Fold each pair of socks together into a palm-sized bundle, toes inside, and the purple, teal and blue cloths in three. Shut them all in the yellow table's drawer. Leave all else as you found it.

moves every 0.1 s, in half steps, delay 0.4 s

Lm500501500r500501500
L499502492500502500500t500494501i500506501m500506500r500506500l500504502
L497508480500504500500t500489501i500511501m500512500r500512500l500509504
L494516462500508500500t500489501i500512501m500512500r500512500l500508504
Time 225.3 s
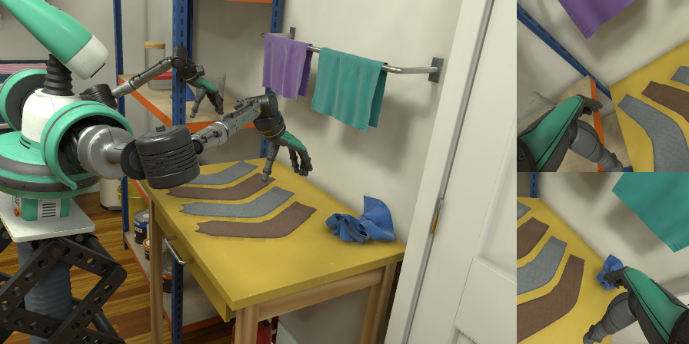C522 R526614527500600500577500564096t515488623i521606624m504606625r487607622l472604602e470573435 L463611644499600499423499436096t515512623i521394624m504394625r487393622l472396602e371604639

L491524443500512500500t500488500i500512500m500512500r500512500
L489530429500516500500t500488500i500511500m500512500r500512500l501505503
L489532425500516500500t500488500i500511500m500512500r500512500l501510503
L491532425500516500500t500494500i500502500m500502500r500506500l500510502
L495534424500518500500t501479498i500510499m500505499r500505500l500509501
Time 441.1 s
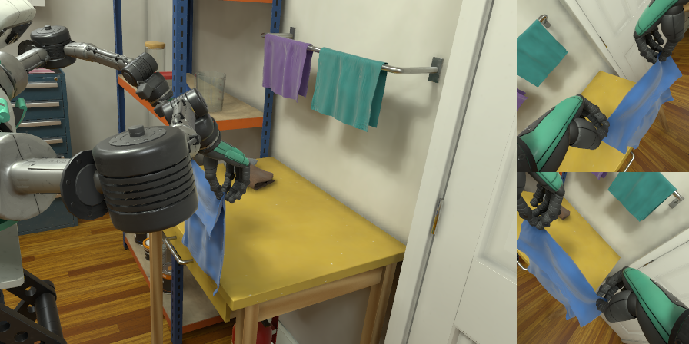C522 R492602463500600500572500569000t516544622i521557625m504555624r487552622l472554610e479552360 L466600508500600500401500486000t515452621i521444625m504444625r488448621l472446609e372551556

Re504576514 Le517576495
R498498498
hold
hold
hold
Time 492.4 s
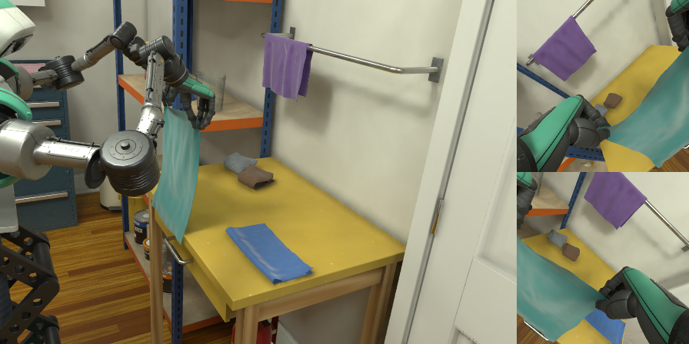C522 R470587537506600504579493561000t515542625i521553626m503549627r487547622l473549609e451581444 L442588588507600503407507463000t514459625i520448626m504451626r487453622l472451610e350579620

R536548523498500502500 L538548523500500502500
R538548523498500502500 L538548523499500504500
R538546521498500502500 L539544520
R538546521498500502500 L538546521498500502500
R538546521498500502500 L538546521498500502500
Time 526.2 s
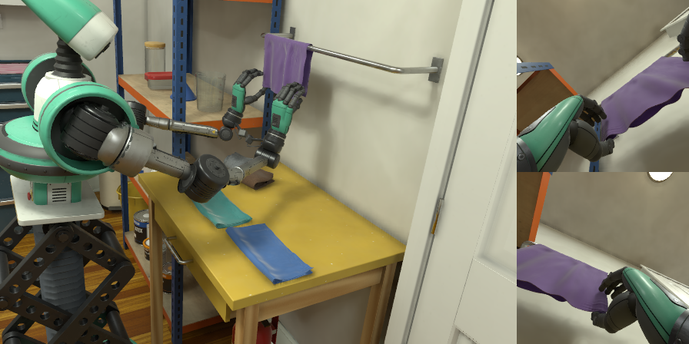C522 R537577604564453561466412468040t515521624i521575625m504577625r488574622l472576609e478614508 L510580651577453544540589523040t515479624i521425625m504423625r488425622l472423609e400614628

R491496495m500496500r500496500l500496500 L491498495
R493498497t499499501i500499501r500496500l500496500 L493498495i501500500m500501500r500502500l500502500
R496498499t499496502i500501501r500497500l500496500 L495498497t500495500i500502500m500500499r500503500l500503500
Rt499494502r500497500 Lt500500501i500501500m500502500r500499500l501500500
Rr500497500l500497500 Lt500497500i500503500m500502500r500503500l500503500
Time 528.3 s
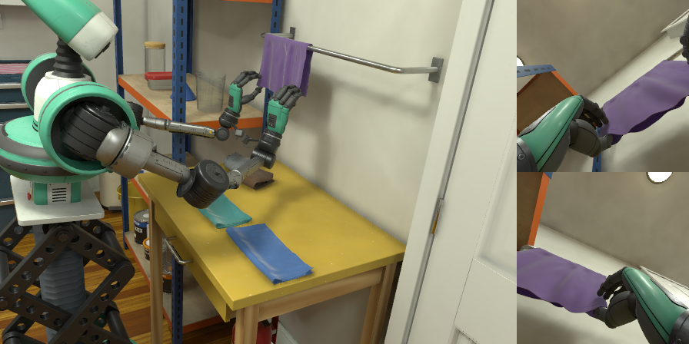C522 R534577603563453561466412467018t515531624i521563625m504565625r487561622l472563609e478616505 L507580649577453544540588523020t515471624i521437625m504435625r488437622l472435609e397614629

R502504502t501506498i500494498 L502504502t500495500i500505500m500505500r500506500l500505500
Rt501506498 Lt500495500i500505500m500505500r500506499l500505500
Lt500495500i500505500m500505500r500505499l500505500
Rt501507498m500499500r500499500l500499500 Lt500495500i500506500m500505500l500505500
Lt500493500i500507499m500505500
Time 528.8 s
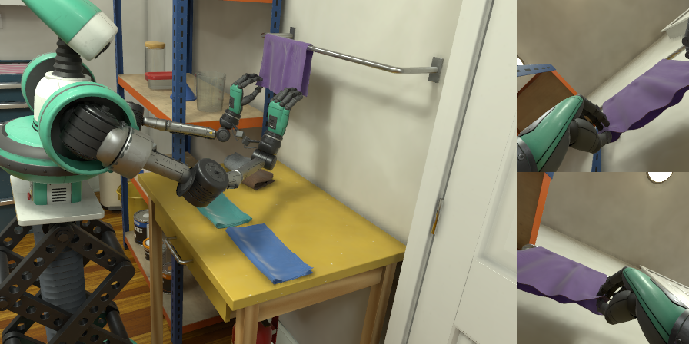C522 R535578603564453561466412468000t516544621i521557624m504560624r487558622l472560609e478616507 L508581650577453544540588524007t515464624i521443625m504442625r488446622l473443609e398614628

Ri500493498m500499500 Lm500506500
Rm500498500r500499500l500499500 Lt500493498m500502499
Rt501507497i499492498 Lt501484495i498510496m500506497
Rr500499500l500499500 Lt502477492i498513495m501507496
Rt501508497i499492497r500499500l500499500 Lt502474491i498514495
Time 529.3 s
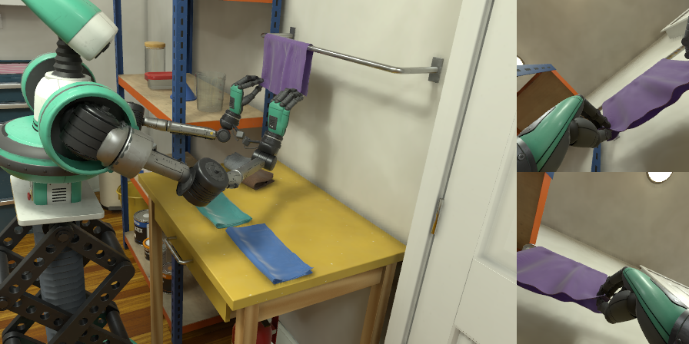C522 R535578604563453561466412467000t516545621i521558624m504558623r487556622l472558609e478616507 L508582650577453544540588524000t515462626i522447626m504448626r488453621l472450609e399615628

Ri500492497m500499500 Lm501507497
Rr500499500l500499500
hold
Rm500499500 Lt503475491
hold
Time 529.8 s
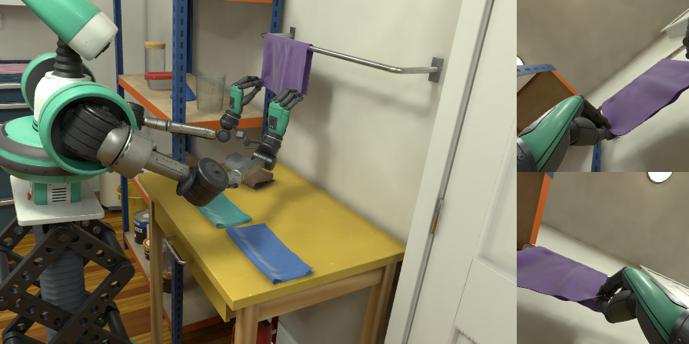C522 R535578604564453561466412468000t516544622i521557625m504556623r487554622l472556609e478616507 L508582650577453544540588523000t514461626i522449626m504449626r488453621l472451609e399615628

Ri499491497
R495498497499502504500t501509497 L496498499498500502500
R491496493495502507500 L489494496495500507500
R482492487488500512500m500499500r500499500l500499500 L478490491490500514500
R471486480482500517500 L470484486487500522500
R464480475479500521500t501509496m500498500 L465480483486500526500
R462478473477500524500i499490497 L462476479486502528500
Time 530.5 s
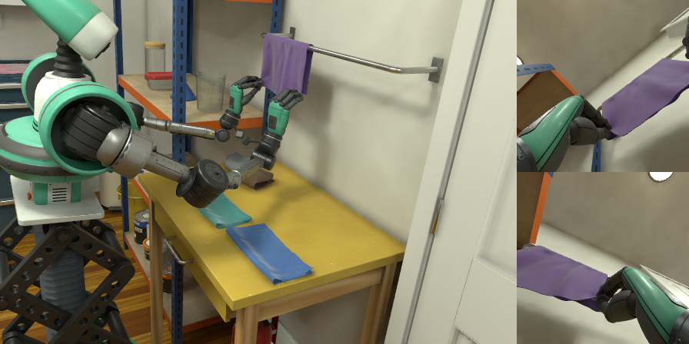C522 R535578603565455561467411468000t516545622i521557625m504556624r487553622l472555609e478616506 L508582650577455544539589523000t514461626i523451625m504449626r488453621l472451609e398615629

R461474471477500524500e476542447 L462474475484502529500
R463470471479500523500r500499500l500499500e468542464 L462470473484502529500
R463466471479502523500t501510496e468538478 L464468473484504529500
R463464471479502521500i500490496 L464466473484504527500m501508496
R465464471479502521500 L465468471484504529500
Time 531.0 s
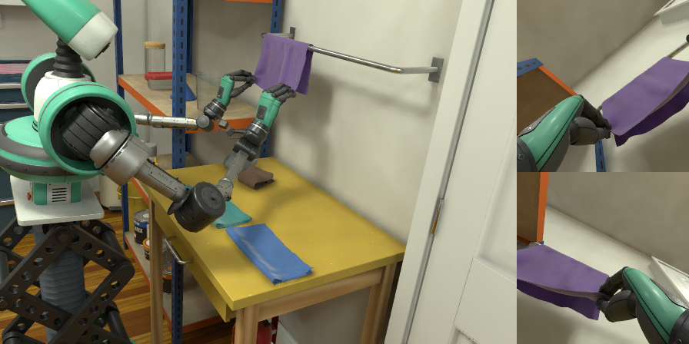C522 R528576599571475566482403483000t516545622i521557625m504555624r487553622l472554609e477624490 L501579647584475548522597512000t514460626i523451625m504449626r488453621l472451609e382615635

R469466468479504523500 L467466471486504528500
R469472470478504526500 L469470470486504528500
R471476472476502526500 L471474470484504531500e475446520
R473476470476502526500 L471474470484504531500
R475476465478502526500 L473476468484504531500
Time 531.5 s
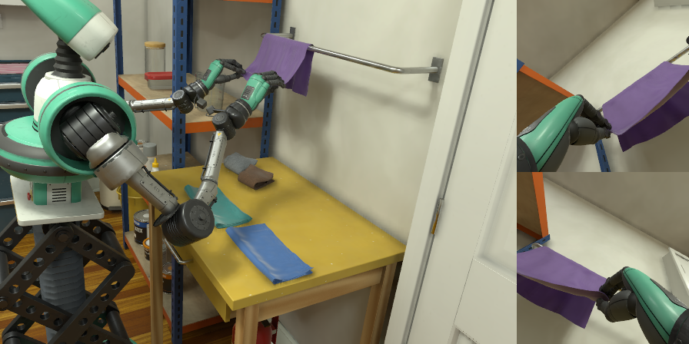C522 R518568590574507567505400504000t516545622i521557625m504555624r487552622l472554609e472631483 L491571639588508547493600496000t514460626i523451625m504449627r488453621l472451609e368610640

R475478465478502526500 L475478465484502531500
R476476463478500526500 L476476463484502531500
R478478463478500526500 L478478463484502531500
R480480463478502526500 L480480461486504530500
R482482462478502526500 L482484462487504532500
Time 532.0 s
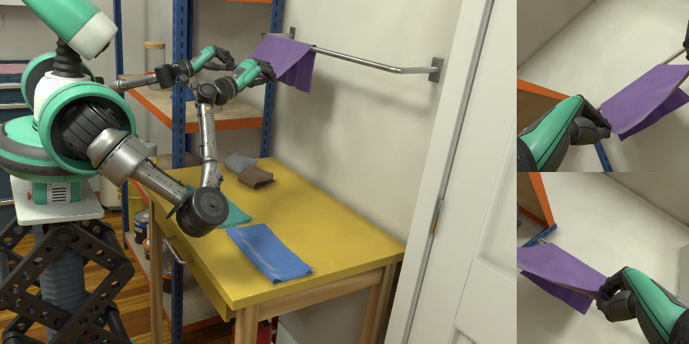C522 R512563583571534562526406522000t516545622i521557626m504555624r487552622l472553609e480622479 L484566631585533542470594485000t514460626i523451625m504449627r488453621l472451609e362598645

R482486464478502526500 L484488462485502533500
R484490464480502525500 L484492464484502531500
R487494466480502525500 L486494464486502530500e542468500
R487494466478502528500 L487496466486502530500
R487496466478502528500e513458518 L487496466486502530500
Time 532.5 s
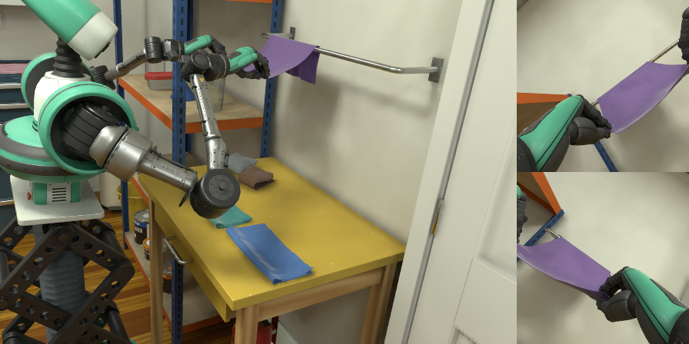C522 R506559572561560551546420539000t516545622i521557626m504555624r487552622l472553609e486611482 L478561621572560534445580475000t514460626i523451625m504449627r488453621l472451609e368590646

R489498465480502525500e513454506 L489498467486504530500
R491500467480502525500e515452494 L491500467486504530500
R493502467478502526500e514450488 L493502467487502532500
R493504467478502526500e512444474 L493502467489502532500
R493506467480502525500e512440456 L495504466488502530500e540468484
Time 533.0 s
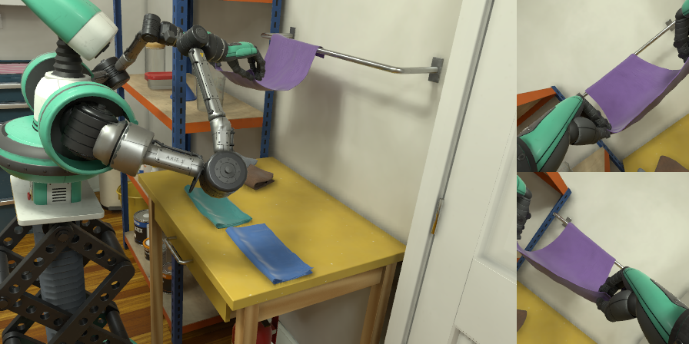C522 R501559562543583535564444552000t516546622i522557626m504555624r487552622l472553609e490601487 L473561611551583522424556467000t514460626i523451625m504449627r488453621l472451609e380582645

R495506466482502525500e508440446 L495506466488502528500e528464488
R498506472485502522500e504452457 L496508472489502524500e519466489
R499504480490500516500e501470469 L497504482493502517500e507474491
R499504490493500509500e500484484 L499504492e504486497
hold
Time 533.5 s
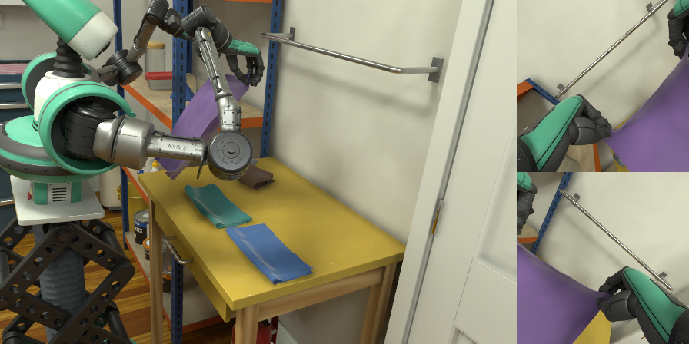C522 R498561552523596518575471559000t516546622i522557626m504555624r487552622l472553609e493588481 L470562602527596511411529464000t514460626i523451625m504448627r488453621l472451609e392575642

L500500500500500500500
hold
hold
hold
hold
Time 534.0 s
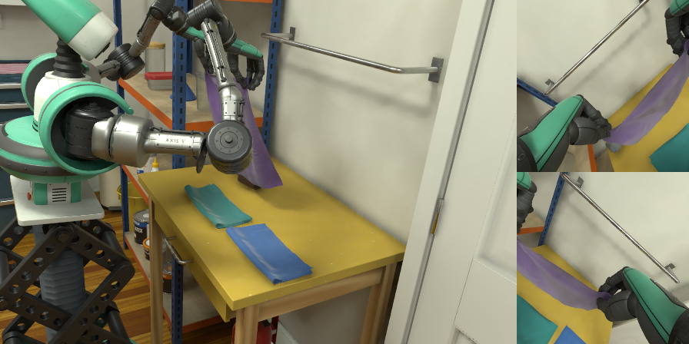C522 R498562549514598511578483560000t516546621i522558626m504555624r487552622l472553609e494580474 L470563598517598507409518464000t514460626i523451625m504448627r488453621l472451609e395569640

hold
hold
hold
L498500500500500502500
hold
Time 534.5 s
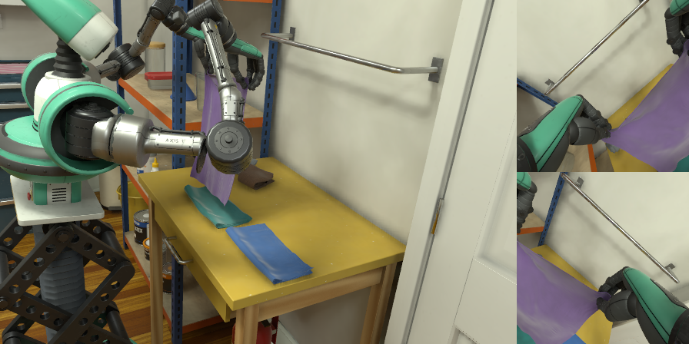C522 R498562549514598511578483560000t516546621i522558626m504555624r487552622l472553609e494580474 L470563598516598507409518464000t514460626i523451625m504448627r488453621l472451609e395569640

hold
L500498500
hold
hold
hold
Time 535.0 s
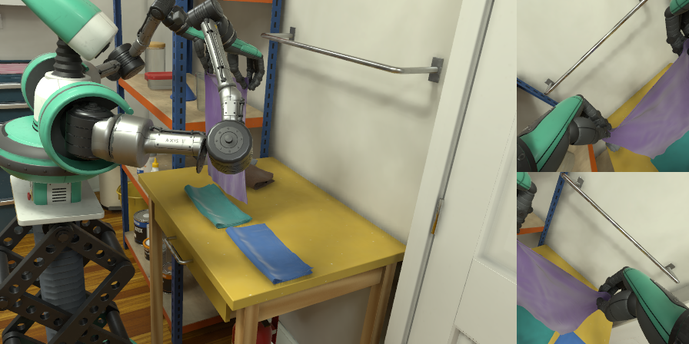C522 R498562549514598511578483560000t516546621i522558626m504555624r487552622l472553609e494580474 L469564598516599507408517464000t514460626i523451625m504448627r488453621l472451609e395569640

hold
hold
hold
hold
hold
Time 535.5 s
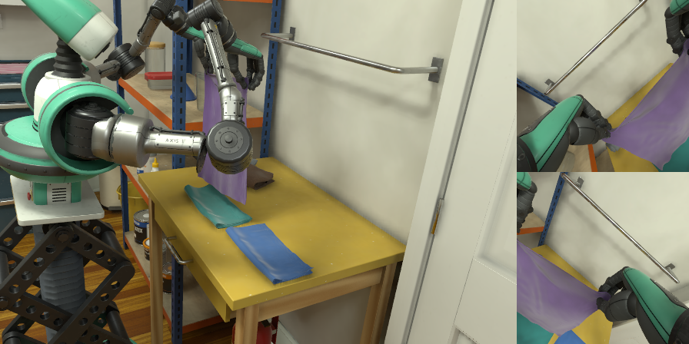C522 R498562549514598511578483560000t516546621i522558626m504555624r487552622l472553609e494580474 L469563598516599507408517464000t514460626i523451625m504448627r488453621l472451609e395569640

hold
hold
hold
hold
hold
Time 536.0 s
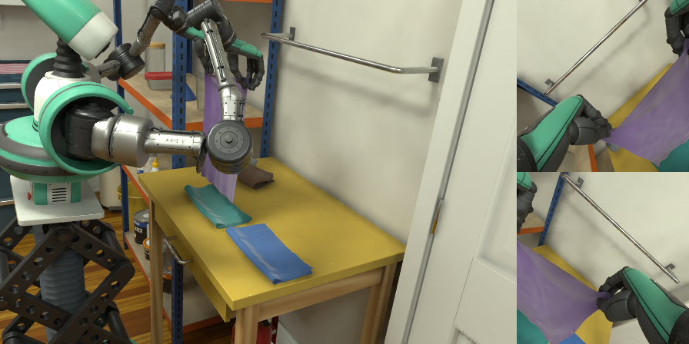C522 R498562549514598511578483560000t516546621i522558626m504555624r487552622l472553609e494580474 L469563598516599507408517464000t514460626i523451625m504448627r488453621l472451609e395569640

hold
hold
hold
hold
hold
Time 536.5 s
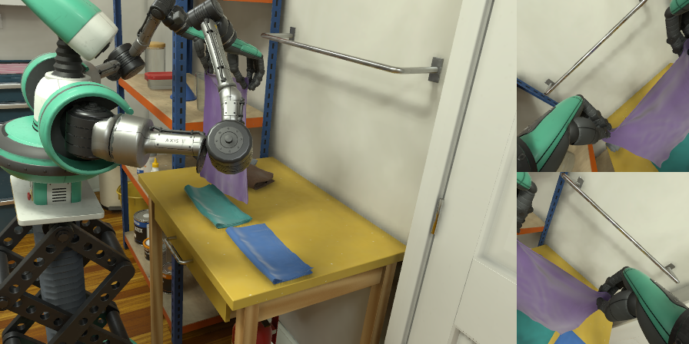C522 R498562549514598511578483560000t516546621i522558626m504555624r487552622l472553609e494580474 L469563598516599507408517464000t514460626i523451625m504448627r488453621l472451609e395569640

hold
hold
hold
hold
hold
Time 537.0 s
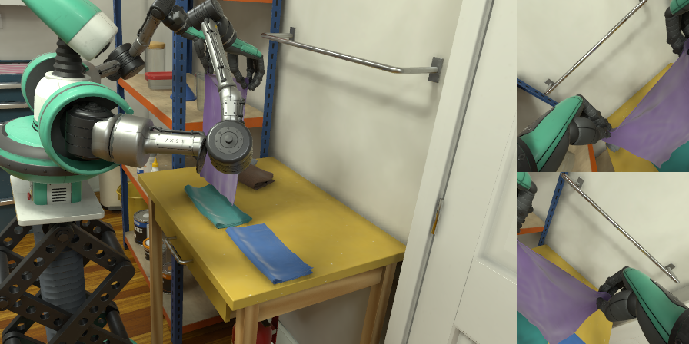C522 R498562549514598511578483560000t516546621i522558626m504555624r487552622l472553609e494580474 L469563598516599507408517464000t514460626i523451625m504448627r488453621l472451609e395569640

hold
hold
hold
hold
hold
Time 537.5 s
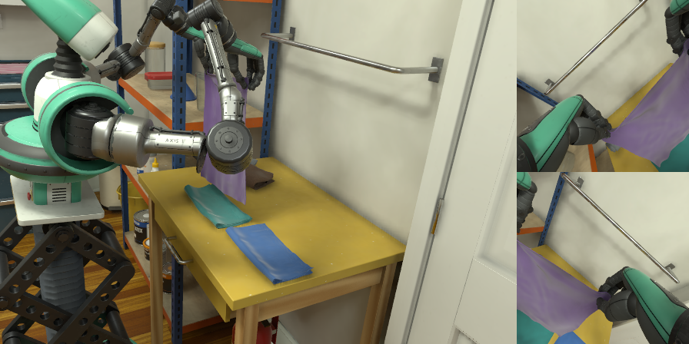C522 R498562549514598511578483560000t516546621i522558626m504555624r487552622l472553609e494580474 L469563598516599507408517464000t514460626i523451625m504448627r488453621l472451609e395569640

hold
hold
hold
hold
hold
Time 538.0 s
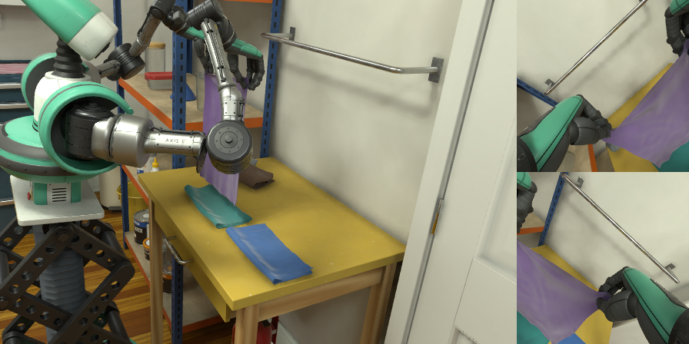C522 R498562549514598511578483560000t516546621i522558626m504555624r487552622l472553609e494580474 L469563598516599507408517464000t514460626i523451625m504448627r488453621l472451609e395569640

hold
hold
hold
B497500500
B487500500
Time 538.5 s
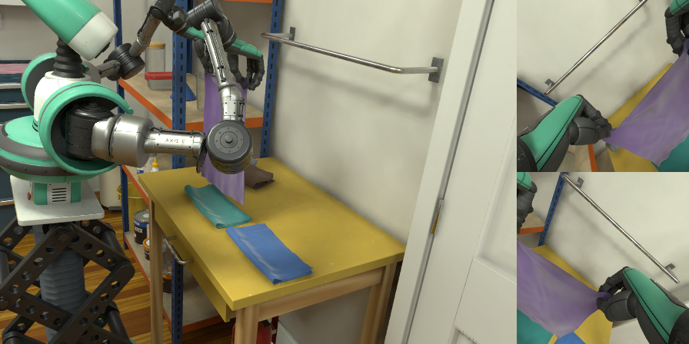C522 R498562549514598511578483560000t516546621i522558626m504555624r487552622l472553609e494580474 L469563598516599507408517464000t514460626i523451625m504448627r488453621l472451609e395569640

B473500499
B458500499
B447500499
B440500499
B438500498
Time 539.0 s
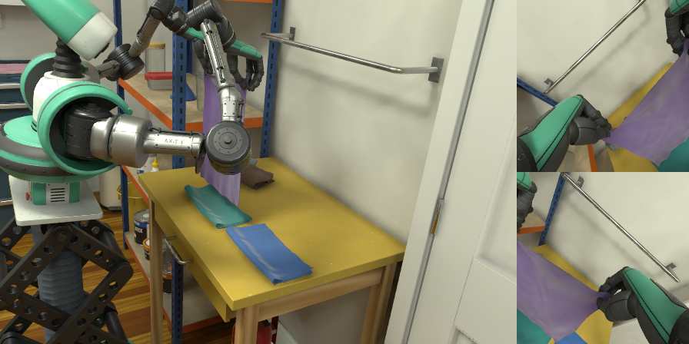C522 R497563548513599510578483560000t516546621i522558626m504555624r487552622l472553609e492580473 L468564597515599506408516464000t514460626i523451625m504448627r488453621l472451609e393569639

B441500498
B448500499
B458500499
B471500499
B486500500
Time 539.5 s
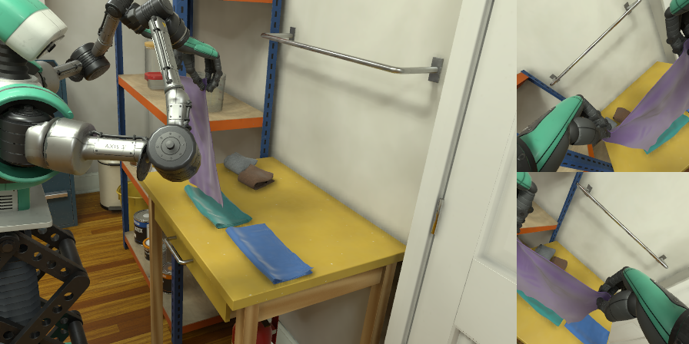C522 R469561531514598511578482560000t516546621i522558626m504555624r487552622l472553609e469580459 L441563581516598507408517464000t514460626i523451625m504448627r488453621l472451609e371569625

hold
hold
hold
hold
hold
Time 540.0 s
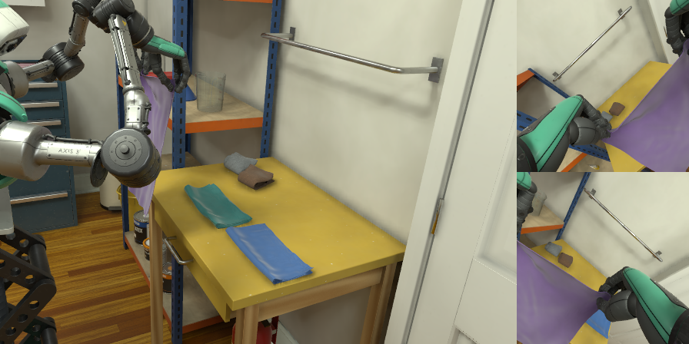C522 R455561523515598511578482559000t516546621i522558626m504555624r487552622l472553609e452580449 L427563572516598507408518464000t514460626i523451625m504448627r488453621l472451609e354569615

hold
hold
hold
hold
hold
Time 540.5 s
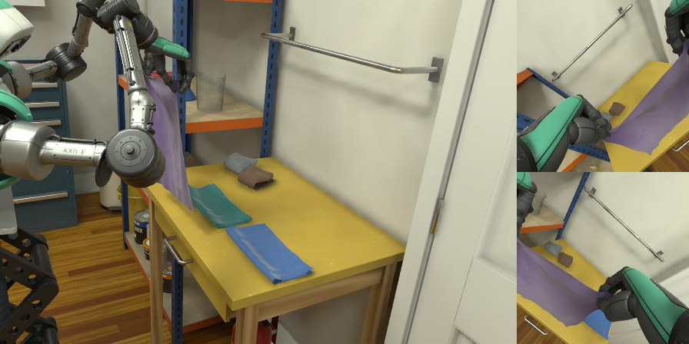C522 R456562523514598511578482560000t516546621i522558626m504555624r487552622l472553609e452580449 L428563573516599507408517464000t514460626i523451625m504448627r488453621l472451609e354569616

hold
hold
hold
hold
hold
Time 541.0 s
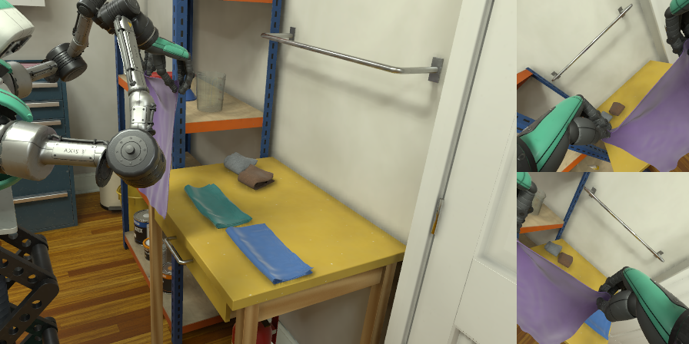C522 R456562524514598511578483560000t516546621i522558626m504555624r487552622l472553609e452580449 L429564573516599506408517464000t514460626i523451625m504448627r488453621l472451609e354569616

hold
hold
hold
hold
hold
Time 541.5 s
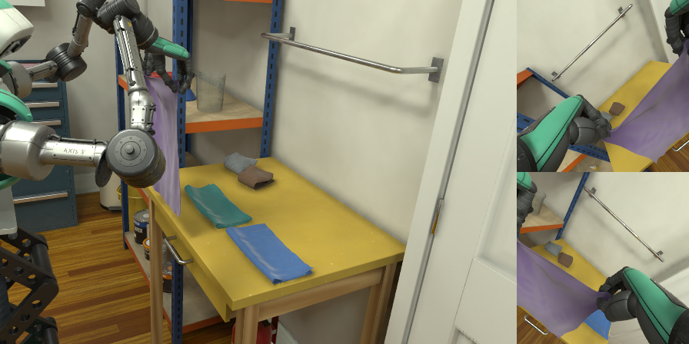C522 R456562524514598511578483560000t516546621i522558626m504555624r487552622l472553609e452580449 L428563573516599507408517464000t514460626i523451625m504448627r488453621l472451609e354569616

hold
hold
hold
hold
hold
